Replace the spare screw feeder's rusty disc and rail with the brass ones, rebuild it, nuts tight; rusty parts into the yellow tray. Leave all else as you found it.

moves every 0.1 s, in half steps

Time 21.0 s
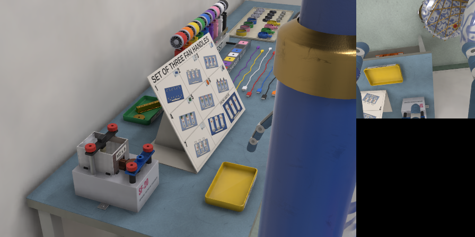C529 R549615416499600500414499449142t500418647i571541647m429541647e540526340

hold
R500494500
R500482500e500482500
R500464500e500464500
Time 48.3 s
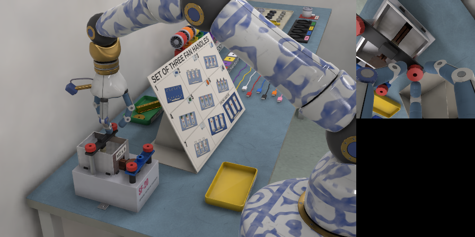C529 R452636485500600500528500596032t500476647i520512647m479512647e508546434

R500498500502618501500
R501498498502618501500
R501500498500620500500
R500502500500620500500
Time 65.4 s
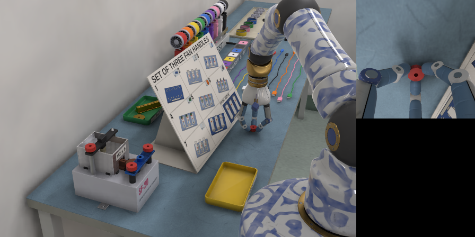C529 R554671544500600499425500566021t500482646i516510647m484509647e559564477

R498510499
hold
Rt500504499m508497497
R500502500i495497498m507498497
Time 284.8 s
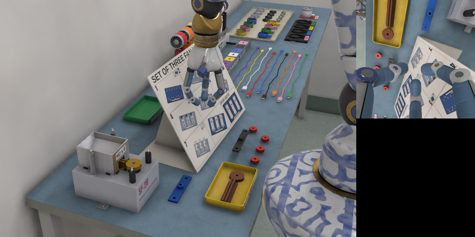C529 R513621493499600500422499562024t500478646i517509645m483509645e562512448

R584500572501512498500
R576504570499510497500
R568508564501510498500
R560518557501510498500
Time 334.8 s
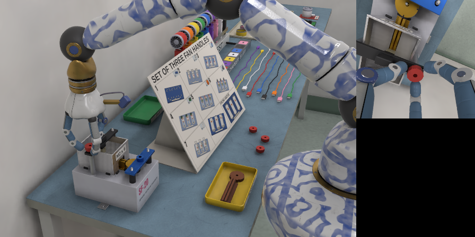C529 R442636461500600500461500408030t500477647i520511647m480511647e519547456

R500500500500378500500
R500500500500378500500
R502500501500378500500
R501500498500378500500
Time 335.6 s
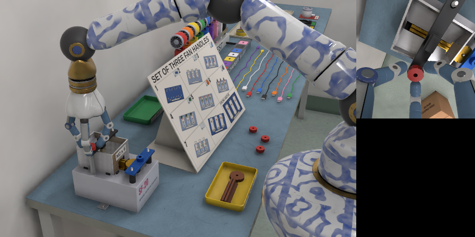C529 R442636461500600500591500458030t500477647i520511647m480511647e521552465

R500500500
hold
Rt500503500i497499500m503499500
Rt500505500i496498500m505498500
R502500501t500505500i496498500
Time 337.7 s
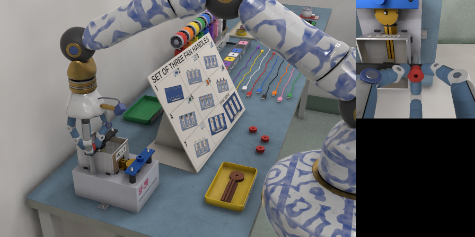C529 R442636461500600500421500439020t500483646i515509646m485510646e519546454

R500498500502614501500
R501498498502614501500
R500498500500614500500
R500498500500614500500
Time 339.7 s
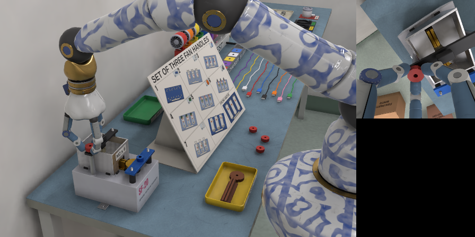C529 R442637460500600500599500511020t500482646i515509646m485509646e513547432

Rt500510496i487493494m513491493
Rt500503499i495498498m505497498
R502498501500498500500t500499500i501500500m499500500
R500498500500490500500t500499500i501500500m499501500
R500500500500454500500t500498500i501501500m499501500
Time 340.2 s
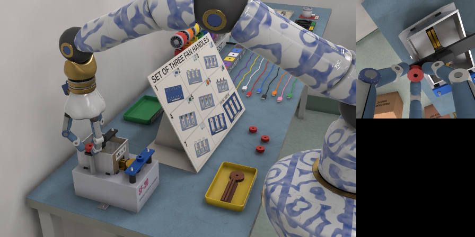C529 R442636460500600500598500518024t500480647i517510647m483510647e513547432

R500500500500414500500t500498499i502501499m498501499
R502500501500390500500t500498499
R502500501498386499500
R501500498498386499500t500499500m498501500
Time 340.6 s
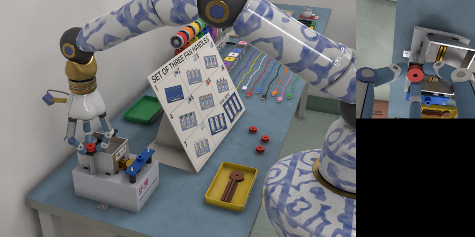C529 R442636461500600500559500581027t500478646i519511646m481511646e514545436

R500500500498384499500i501501501
R500498500500384500500t500499501
R500498500500386500500
R500500500501386498500
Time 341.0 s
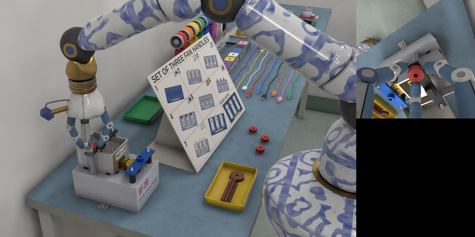C529 R442636460500600500480500598030t500477647i520512647m480511646e516544441

R502500501499384497500
R502500501498384499500
R500500500498386499500
R500500500500386500500
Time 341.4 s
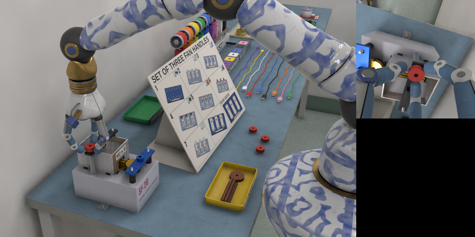C529 R442636461500600500414500551030t500477647i520512647m480512646e517545446

R500500500500386500500
R500500500498386499500
R500500500499386497500
R500500500501384498500
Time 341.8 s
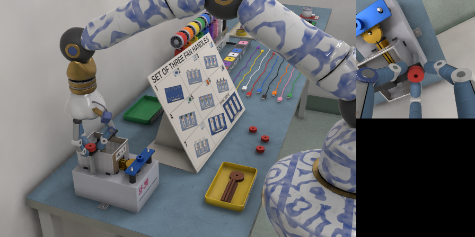C529 R442636461500600500404500472030t500477647i520512647m480512646e518546451

R500498500500384500500
R500500500498386499500
R500500500498386499500
R501500498500384500500
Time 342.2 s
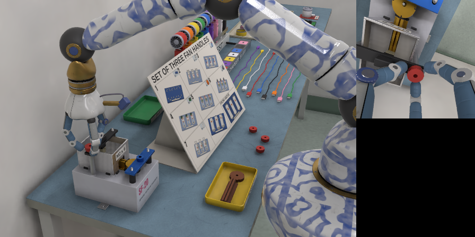C529 R442636461500600500456500410030t500477647i520512647m480512646e519547456

R502498501500384500500e508510527
R502500501500386500500
R500500500500386500500
R501500498500386500500
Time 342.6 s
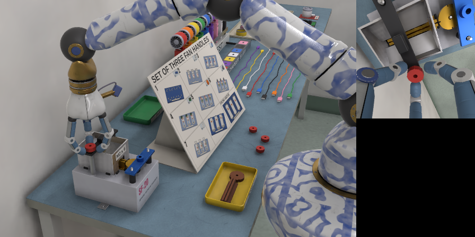C529 R443636461500600500536500407030t500477647i520512647m480512646e520549461

R500500500500392500500
R500500500500430500500
hold
R500498500500496500500
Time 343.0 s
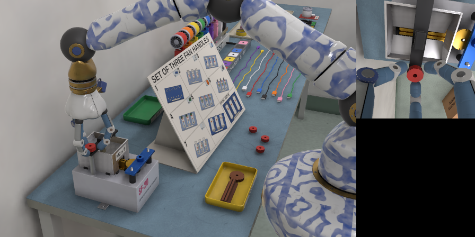C529 R443636461500600500571500429030t500477647i520512647m480512646e521551463

hold
R500500500
hold
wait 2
R500502500
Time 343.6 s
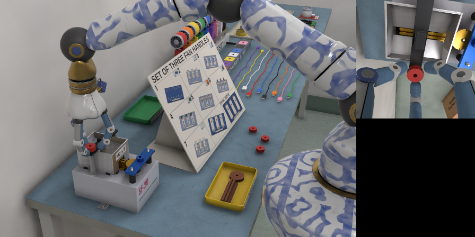C529 R443636461500600500571500429030t500477647i520512647m480511646e521551463

hold
hold
hold
R500498500t500505500i496497500m504498500
hold
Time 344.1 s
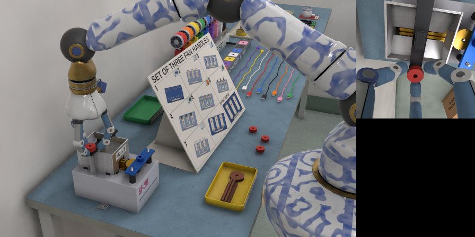C529 R443637461500600500571500429027t500479647i518511647m481511646e520551463

Rt500506500i495497500
R501498498500502500500t500500499i495497499m504498500
Rt500502499i498499499m501500500
R501500498500508500500t500509496i491494495m508495496
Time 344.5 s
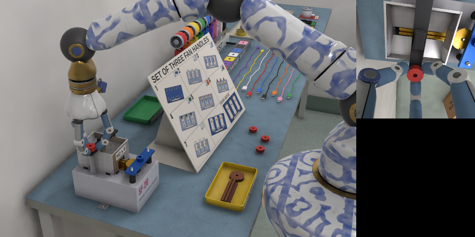C529 R443636461500600500570500428023t500480647i517509647m483510647e521551463

R500500500500544500500t500516493i483490490m515491491
R500500500500584500500t500520491i478488486m521488487
R500498500500604500500m519488488
R501498498500610500500t500518491
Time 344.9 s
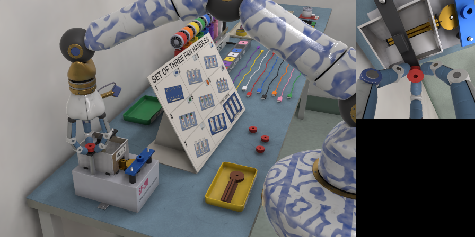C529 R442637461500600500518500402019t500482646i516508646m485510646e520549461

R501498498500610500500
R501498498500610500500t500517491e498492483
R501498498500612500500
R501498498500612500500
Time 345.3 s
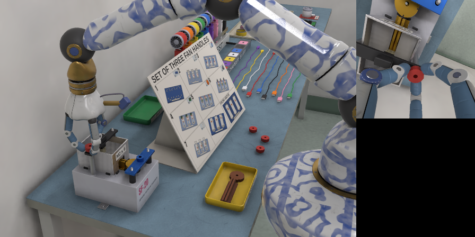C529 R442637461500600500442500418019t500482646i515509646m485509646e519548457

R501498498502612501500
R501498498502610501500
R501498498500610500500
R501498498500610500500
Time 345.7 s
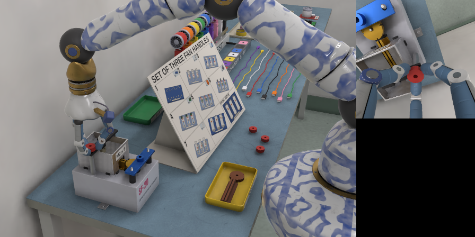C529 R442637461500600500401500484019t500483646i515509646m485510646e518546451

R501498498500612500500
R501498498501612503500m519486488
R501498498501612503500
R501498498500608500500
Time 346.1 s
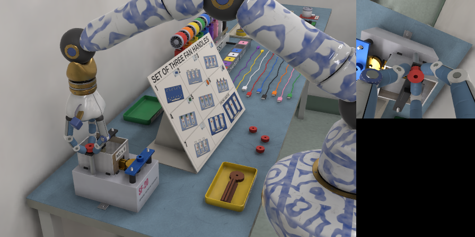C529 R442637460500600500420500560019t500483646i515509646m485510646e517545446

R501498498500590500500
R501498498500572500500
R501498498502562501500i478490488m518484488
R500498500500562500500i477492487m517483487
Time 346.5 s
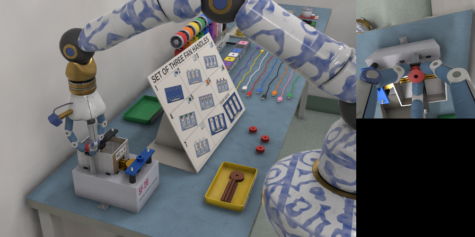C529 R442637460500600500460500592019t500483646i517507646m487512646e516545443

R500498500500560500500
R500498500500560500500i475493487m516481488
R500498500502562501500
R503498499502558501500i475495487m514479487
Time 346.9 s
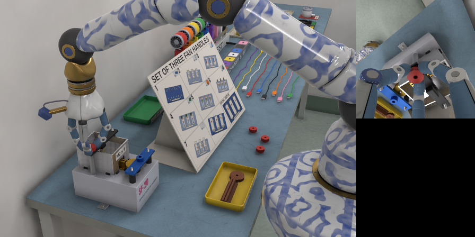C529 R442637460500600500503500600019t500483646i516503646m488514646e515545440

R504498500500544500500i476498488m514476487
R504498500500530500500i475501488m512474487
R504498500500524500500
R504498500500522500500i474502488m511472486
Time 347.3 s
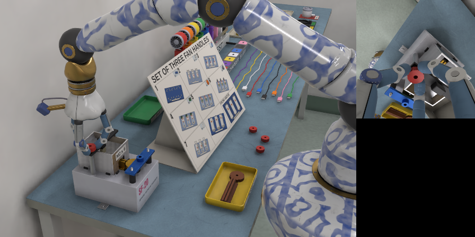C529 R442637460500600500525500597019t500483646i516503646m488515646e515545438

R504498500500520500500
R503498499500494500500t501516492i474504488
hold
R503498499t501516492i474505488
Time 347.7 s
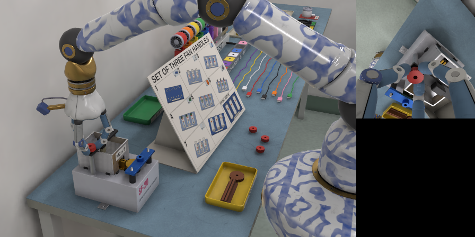C529 R442637460499600500524501597019t500483646i515504646m487514646e515545438

hold
hold
R503498499
Rt501517492i479496489
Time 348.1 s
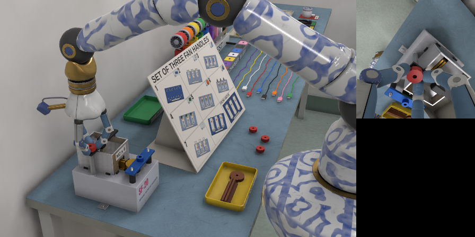C529 R442637461500600500524500597020t500482646i503517643m487513645e515546438

R499498497t501517492i489489493
Rt501518491i499486497
Rt501517492i500487499m513476487
Rt500509496i499496499m508490495
R500500496t500501500i499501499m499500500
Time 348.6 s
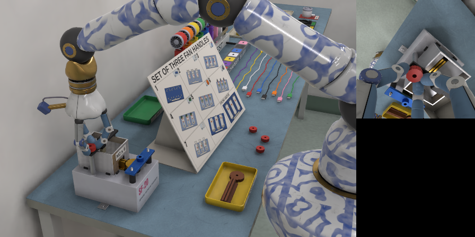C529 R442637461500600499524501597020t500481647i501517642m488513646e515546439

Rt500499500i499501499m499501500
Rt500498500i501500499m498500500
R501490498t500497500i502499500m498499500
R501476498501498498500t500496500i503500500m497499500
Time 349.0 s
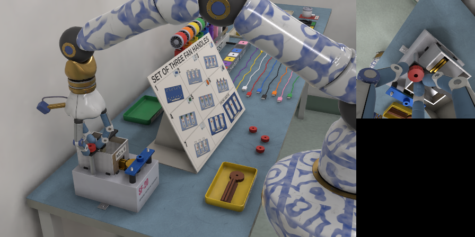C529 R442635460500600500524501597026t500479647i502520642m485515646e515545438

R512468504501492498500t500496500i510502502m494499500
R528470515501482498500i514497504m494499500
R555476529500470500500i513497504m496499501
R579484538500458500500i510495503
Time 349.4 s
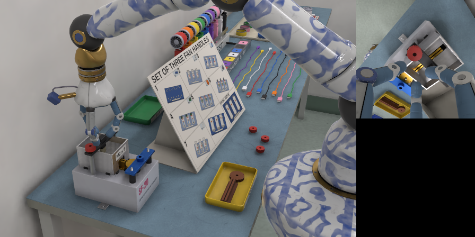C529 R450630464500600500509500600032t500475647i515517646m479513647e520539439

R596490545498450499500i507495501m499499500
R603494549499448497500
R605498550499448497500
R603498549499448497500
